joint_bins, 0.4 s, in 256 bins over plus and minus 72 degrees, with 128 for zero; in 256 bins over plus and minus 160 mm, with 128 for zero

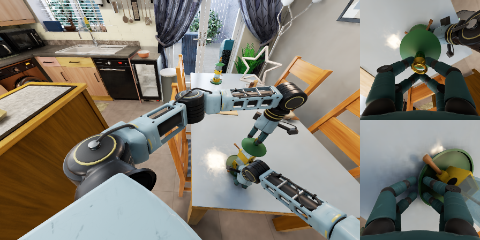R joints 73 1 -114 64 70 -49 50, 515 46 21, 26 13 -96, 86 42 29, 11, tips 19 -14 131, 19 13 130, -19 13 130, -19 -14 131. L joints 84 15 -77 62 76 -100 52, 575 95 265, 1 6 -100, -99 -11 -2, 16, tips 19 15 130, 19 -17 130, -19 -6 130, -19 4 130. Torso joints 753. Base. Head 49 43. Camera 107 62 688, 48 55 -69, 75 -66 0

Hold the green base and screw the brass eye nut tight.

128 128 128 128 128 128 128 30 128 128 128 128 128 128 128 129 129 128 128 128 131 127 123 124 132 136 41 2 128 128 128 128 128 128 128 128 128 128 128 128 128 128 128 128 128 128
